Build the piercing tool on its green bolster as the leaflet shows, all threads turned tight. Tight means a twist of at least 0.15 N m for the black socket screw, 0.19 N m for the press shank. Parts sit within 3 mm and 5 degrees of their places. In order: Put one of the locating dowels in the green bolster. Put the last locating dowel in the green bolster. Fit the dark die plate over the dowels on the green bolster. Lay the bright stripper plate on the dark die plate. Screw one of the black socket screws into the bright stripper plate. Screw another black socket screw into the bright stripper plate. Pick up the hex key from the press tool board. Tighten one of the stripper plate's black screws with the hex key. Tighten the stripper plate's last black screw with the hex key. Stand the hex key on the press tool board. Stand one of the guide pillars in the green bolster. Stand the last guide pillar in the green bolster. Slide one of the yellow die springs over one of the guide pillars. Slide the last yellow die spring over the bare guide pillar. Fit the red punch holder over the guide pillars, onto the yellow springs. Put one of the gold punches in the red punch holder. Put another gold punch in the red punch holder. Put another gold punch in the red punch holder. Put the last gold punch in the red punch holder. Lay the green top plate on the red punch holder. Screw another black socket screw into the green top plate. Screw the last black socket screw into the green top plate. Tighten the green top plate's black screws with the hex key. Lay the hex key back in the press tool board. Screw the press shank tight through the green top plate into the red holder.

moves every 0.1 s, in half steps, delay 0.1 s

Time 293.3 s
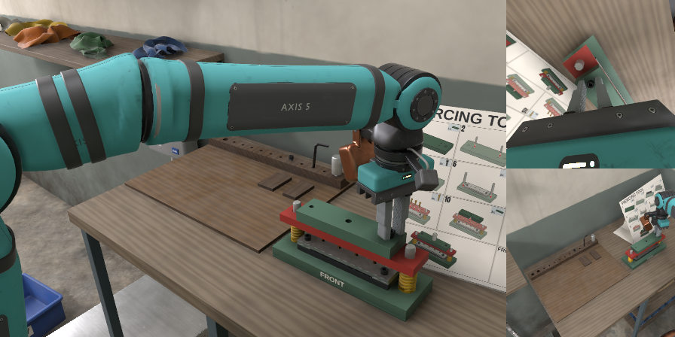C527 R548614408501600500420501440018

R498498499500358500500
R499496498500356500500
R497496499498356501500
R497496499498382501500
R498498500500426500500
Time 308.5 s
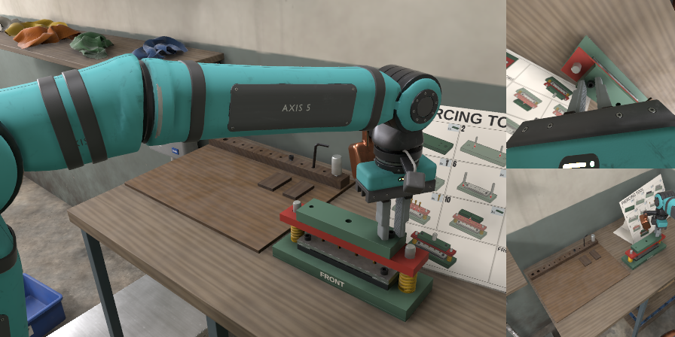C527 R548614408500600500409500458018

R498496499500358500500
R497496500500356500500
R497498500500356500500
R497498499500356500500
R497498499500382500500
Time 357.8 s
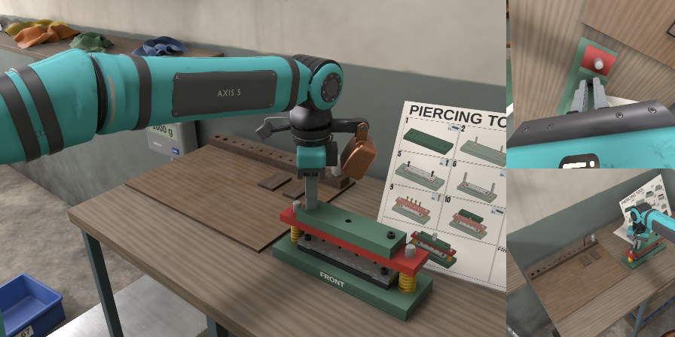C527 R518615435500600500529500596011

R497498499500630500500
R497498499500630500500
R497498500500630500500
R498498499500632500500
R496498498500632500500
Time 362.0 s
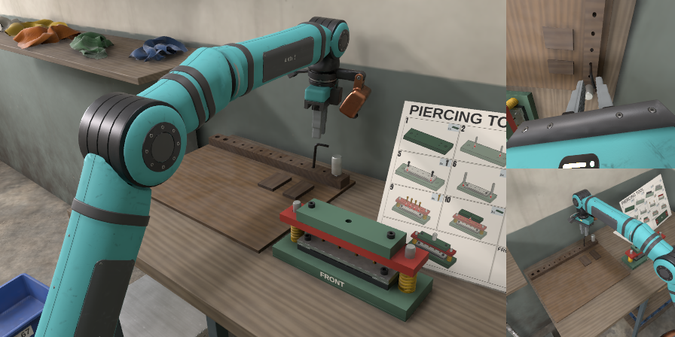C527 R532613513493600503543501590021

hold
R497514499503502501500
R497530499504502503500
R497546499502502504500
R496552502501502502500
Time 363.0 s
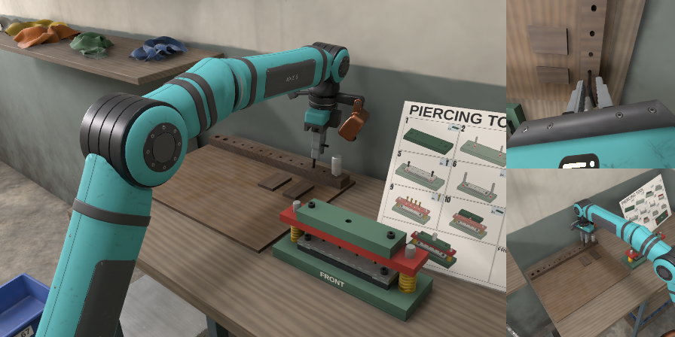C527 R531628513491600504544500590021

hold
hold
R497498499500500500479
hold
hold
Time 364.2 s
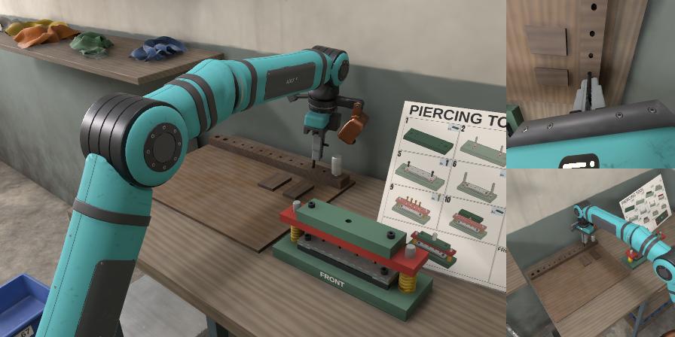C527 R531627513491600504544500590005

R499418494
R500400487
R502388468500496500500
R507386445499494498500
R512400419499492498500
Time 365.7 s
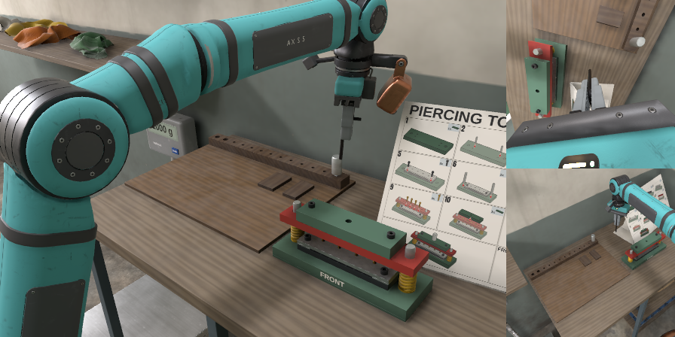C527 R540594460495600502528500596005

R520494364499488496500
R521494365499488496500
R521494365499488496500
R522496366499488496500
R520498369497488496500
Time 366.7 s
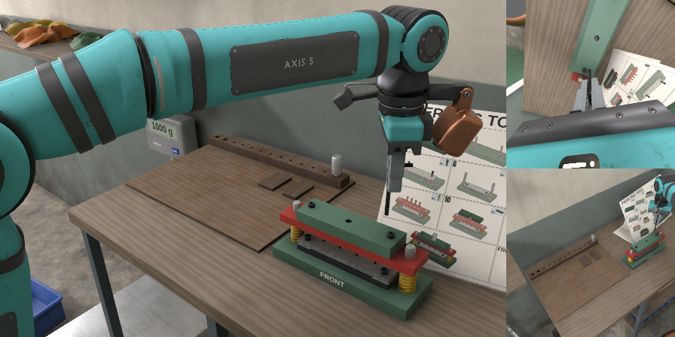C527 R549595410499600500512500599005

hold
hold
hold
hold
R498506498500502500500
R498516498
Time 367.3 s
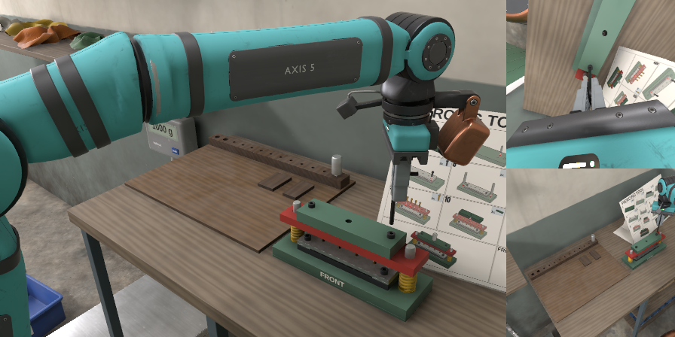C527 R549596408500600500511500599005

R498522498500504500500
R498522498
R498518498
R498516498
hold
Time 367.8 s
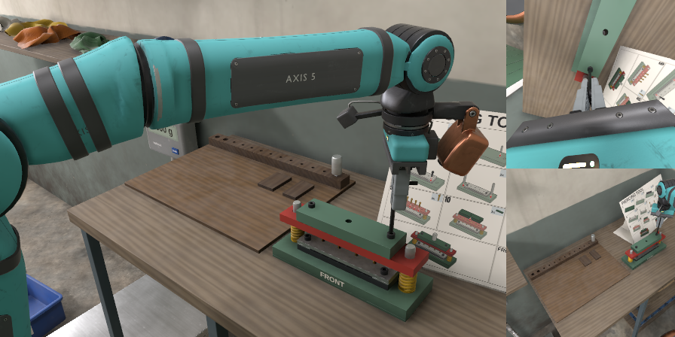C527 R550601408499600500513500599005

hold
R498508500
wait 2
R498504500
R498502500
R496502501500496498500
R496500503500494498500
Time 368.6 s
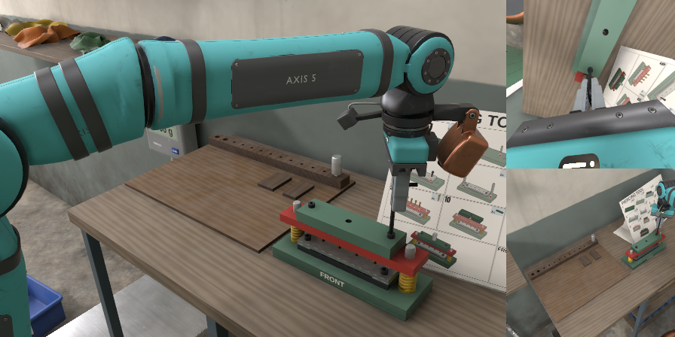C527 R550601408499600500513500599005

R494500501500492498500
R496502498500492500500
R496502496502492500500
R498502496500492500500
R500502496500492500500
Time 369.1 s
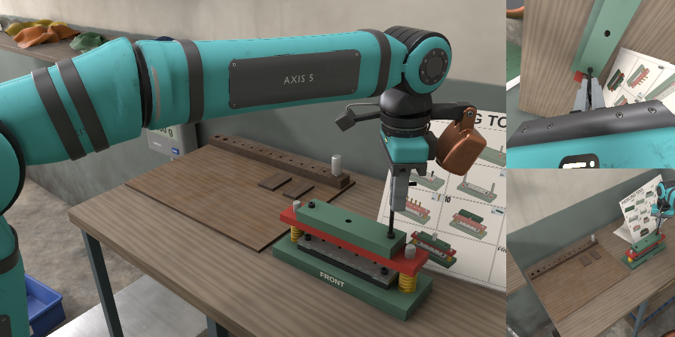C527 R549601408500600500507500600005

R502502498500492500500
R502502500500490500500
R502502502500492500500
R500502504500492500500
R498500504500492498500
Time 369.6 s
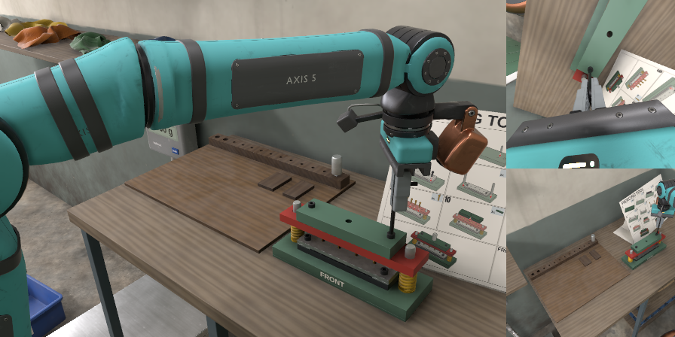C527 R550601408499600500501500600005

R494500504500490498500
R492500502500490498500
R492500500500492498500
R492500498502492500500
R494500496502492502500
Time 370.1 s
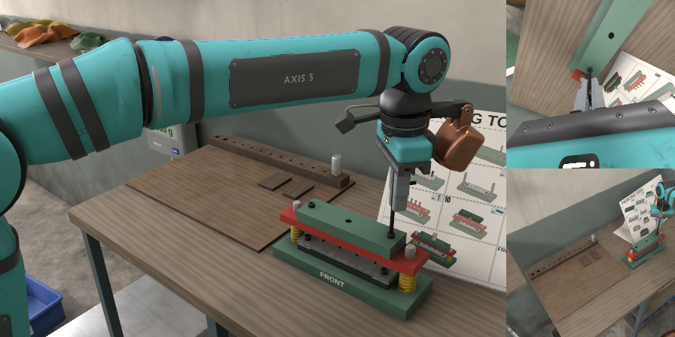C527 R549601408501600500495500600005

R496500494500492502500
R498502496
R498502500498496502500
R498504500
R498506500
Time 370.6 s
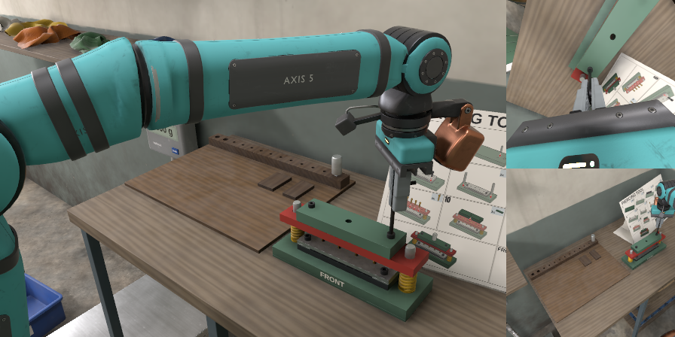C527 R550601408500600500492500600005

hold
hold
R498506498500514500500
R496506498500528500500
R496506496500538500500
R496506496500542500500
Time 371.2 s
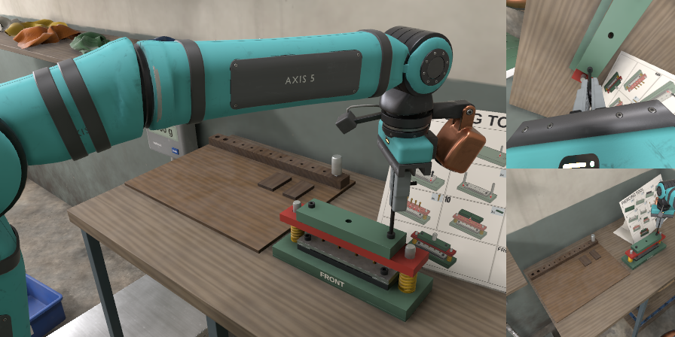C527 R550601408500600500503500600005

R498506496500542500500
R498500496500542500500
R495498497500542500500
R497498497500542500500
R497498497500544500500
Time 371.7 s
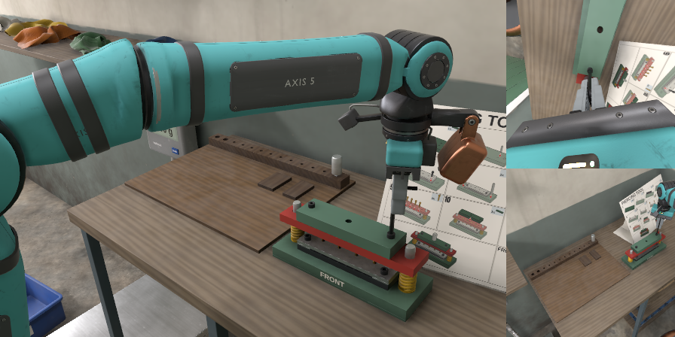C527 R549602407500600500533500595005

R497498497500544500500
R497498497500532500500
hold
hold
hold
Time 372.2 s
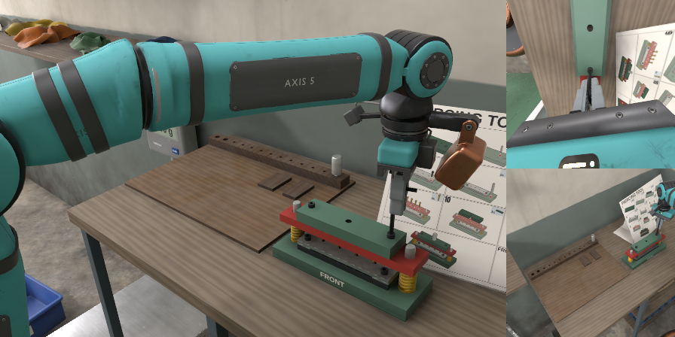C527 R549602407500600499549501587006

hold
R497498499502496499500
R497496499502486499500
R498496501502478499500
R498496501500476500500
R498496501500482500500
hold
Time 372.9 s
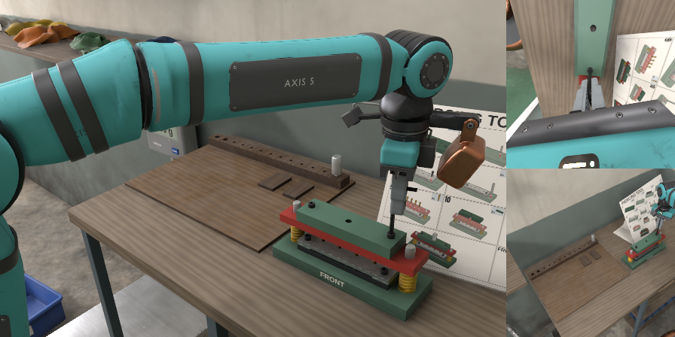C527 R549602407500600500539500592005

hold
hold
hold
R497482499
R494466500500498500500
R477452518500490500500
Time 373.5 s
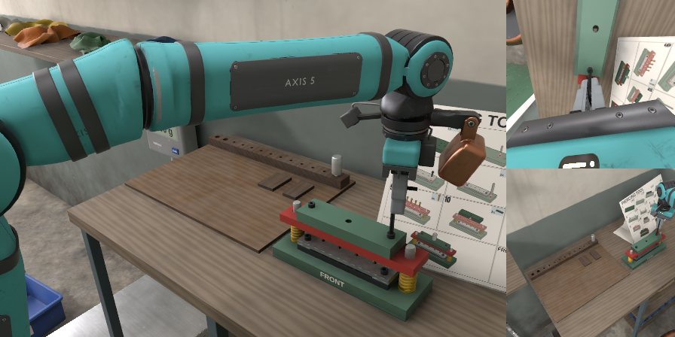C527 R550601407500600500537500593005

R456450536500482500500
R430458563500470500500
R412472581500462500500
R400486592500458500500
R398496593500456500500
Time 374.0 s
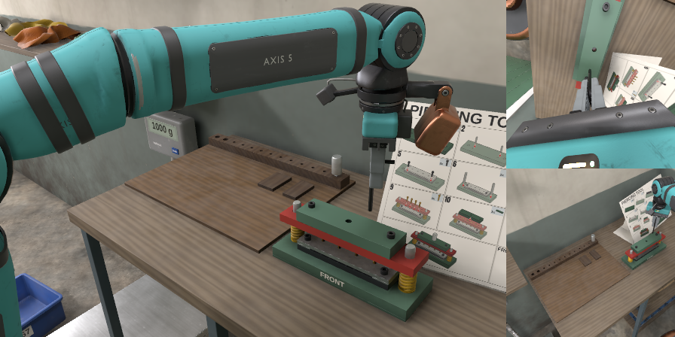C527 R538593418500600499519501598005

R407504585502460502500
R419508573502464502500
R442514552502474502500
R462516534502484500500
R479512517500492500500
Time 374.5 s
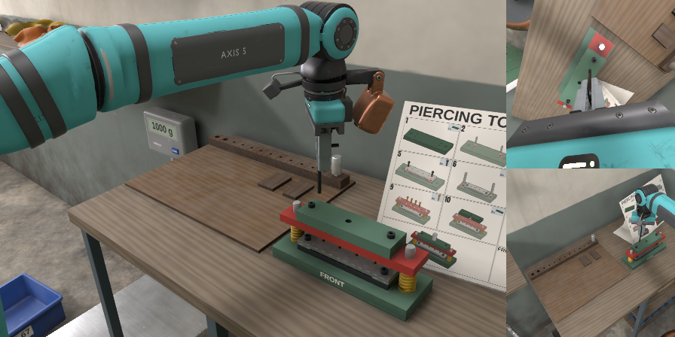C527 R522595434500600499494501600005

hold
hold
hold
hold
R498508498
R498518498502498500500
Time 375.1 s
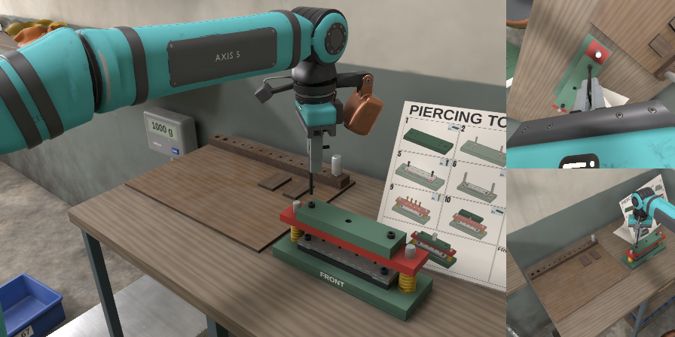C527 R520596435500600499492501600005

R498524498
R498522498500498500500
R498520498
R498516500
hold
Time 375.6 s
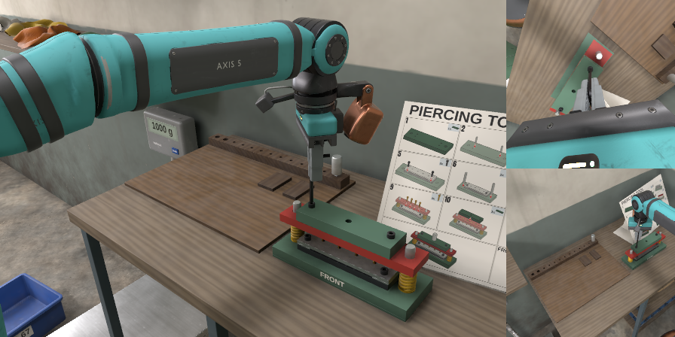C527 R520601435500600500490500600005

hold
hold
R496498498
hold
hold
R498498498500514500500
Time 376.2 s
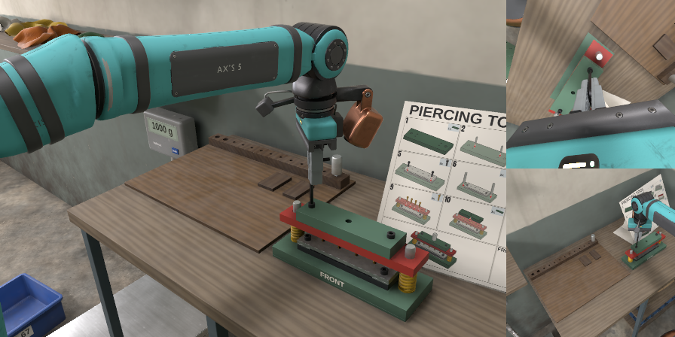C527 R520602435500600500490500600005

R498498496500528500500
R498498496500540500500
R496498496500544500500
R496498496500544500500
R498498496500546500500
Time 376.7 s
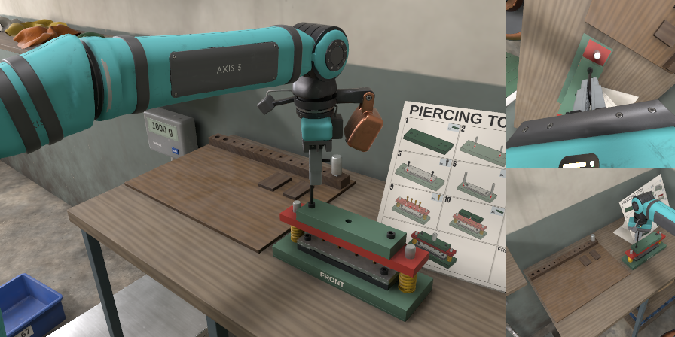C527 R520602435500600500512500599005

R497498496500546500500
R497498497500548500500
R496498495500548500500
R496498495500546500500
R497498497502534499500
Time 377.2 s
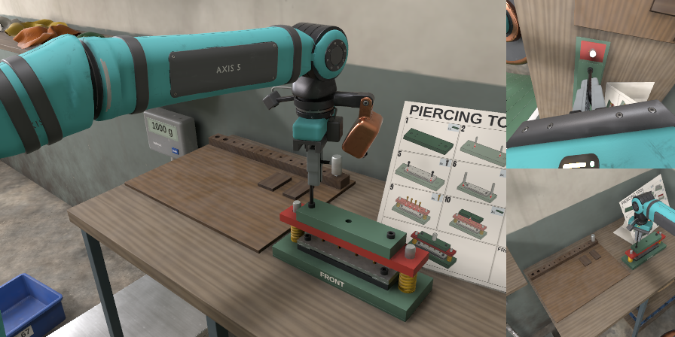C527 R520602434500600499542501591006

hold
hold
hold
hold
R497498499503494501500
R498496501503484501500
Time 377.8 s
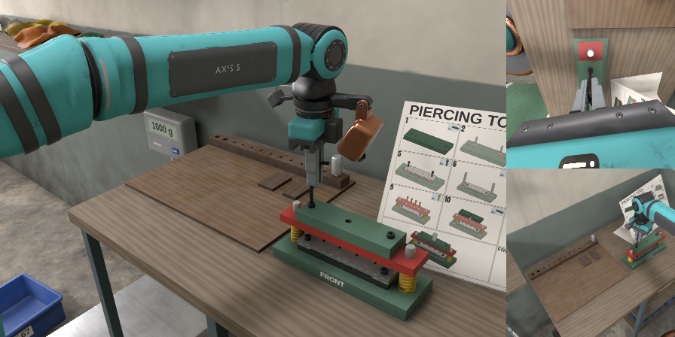C527 R520602434500600499551501586006

R498496501502476499500
R498496501502474499500
hold
R497496499500490500500
hold
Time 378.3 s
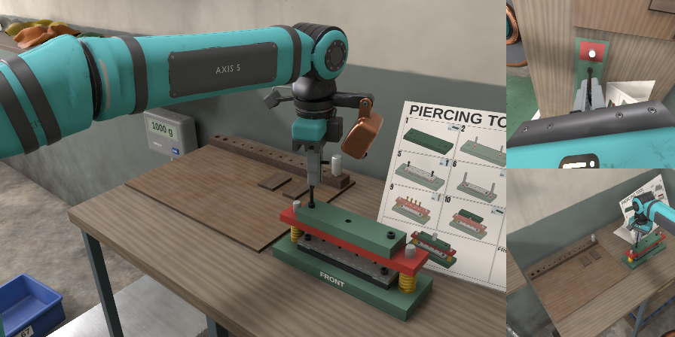C527 R520602434500600500537500593005

hold
hold
R497482499
R498468501500496500500
R499458520500480500500
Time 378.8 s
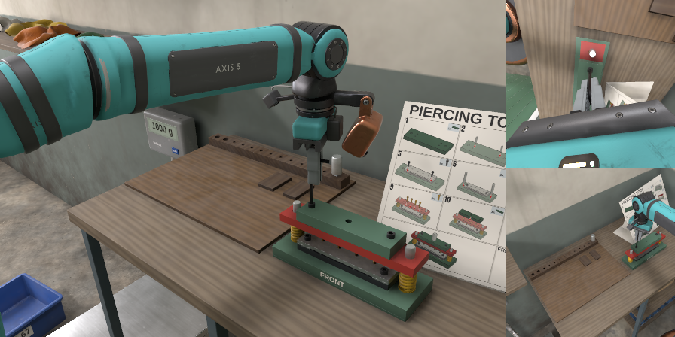C527 R520600435500600500536500593005

R502462544500462500500
R504480571500442500500
R507498590500428500500
R506512597500418500500
R508520600500416500500
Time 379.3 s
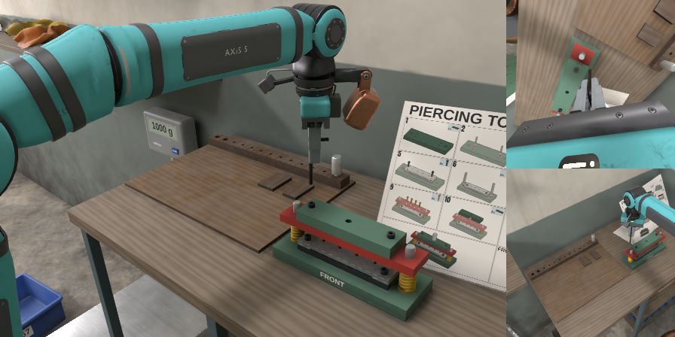C527 R521597449500600499496501600005

R508522600502416500500
R507524601502416500500
R508526600502416501500
R506526601502414501500
R507526602502414501500
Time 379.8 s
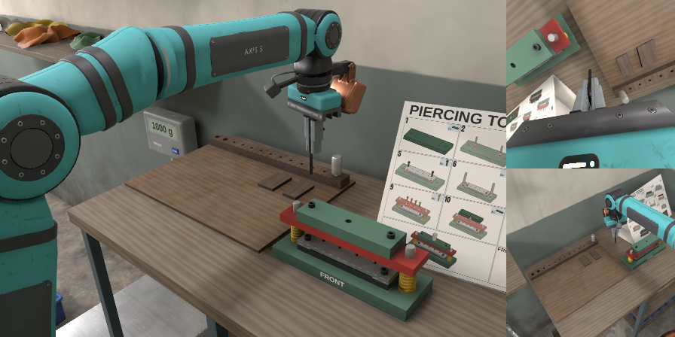C527 R524602470500600499439501579005

R505526601500414500500
R507526600501416499500
R507526601502416499500
R506526601503416501500
R507526602501416502500
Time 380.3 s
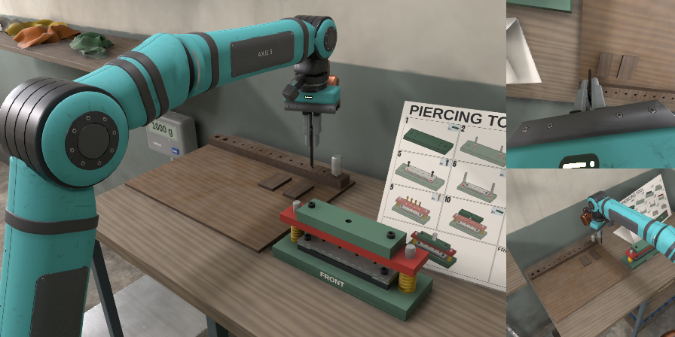C527 R526608491500600499404500528005

R506528600500416500500
R508530598500416500500
R505530590502424500500
R505530577502436500500
R503526554502454500500
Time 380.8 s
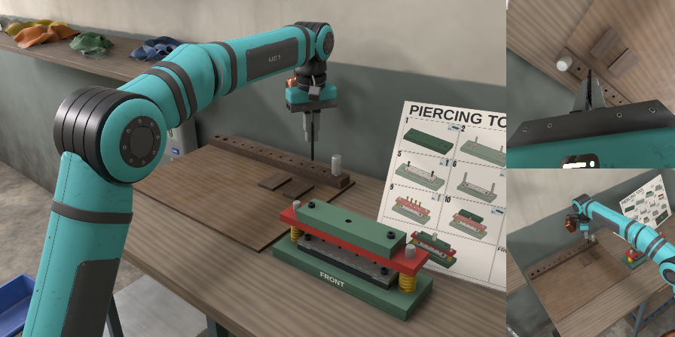C527 R527615511500600499404500471005

R502524534500470500500
R500514517500484500500
hold
hold
hold
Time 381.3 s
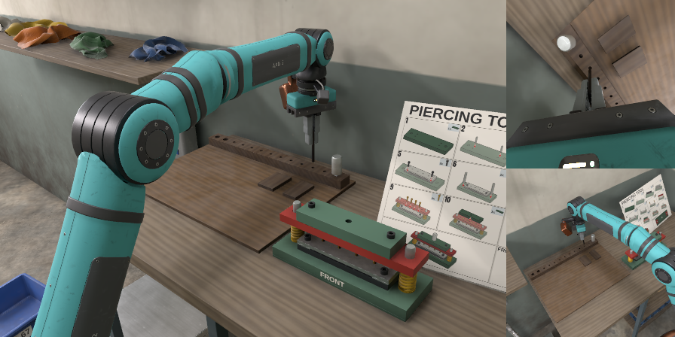C527 R528619516500600500409500458005

R496510498
R496522498
R496528498
R498524499
R498514499
hold
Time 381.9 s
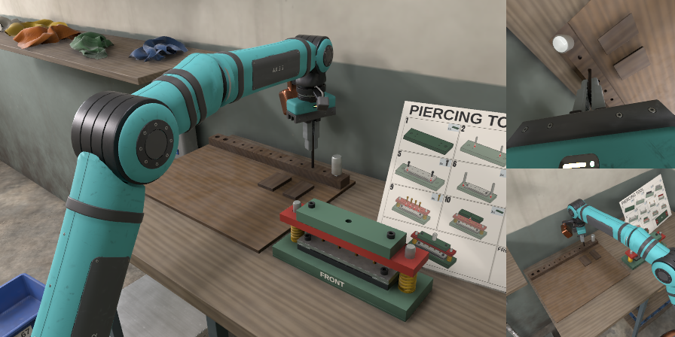C527 R528623516500600500409500459005

hold
hold
R498508499
R498518499
R498526499
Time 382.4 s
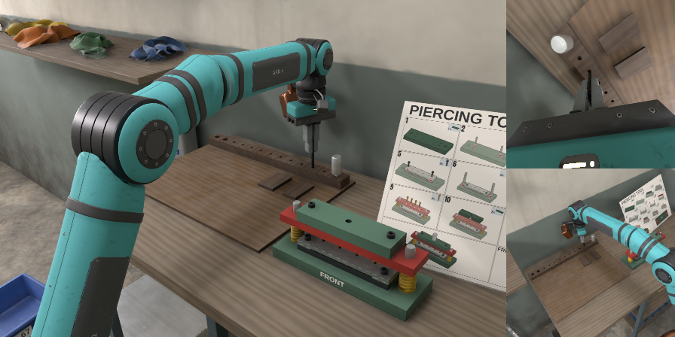C527 R528625516500600499409500459005

R498522499
R498514499
hold
hold
hold
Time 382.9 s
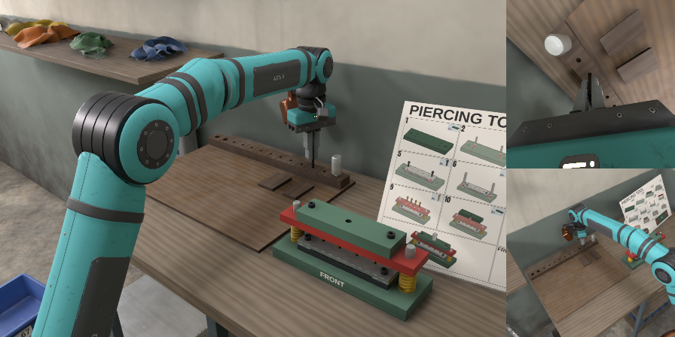C527 R528629516500600500409500459005

R498498499501500498515
hold
hold
hold
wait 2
R498478499
